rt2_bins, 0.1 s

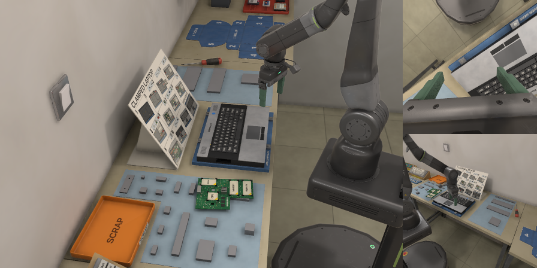R 390 -93 935, 0 -1 -100, 21 98 -1, 100. Base. Camera -28 1139 1744, 40 -69 -60, -87 -48 -2

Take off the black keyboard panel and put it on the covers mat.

0 139 143 127 129 129 126 23 128 128 128
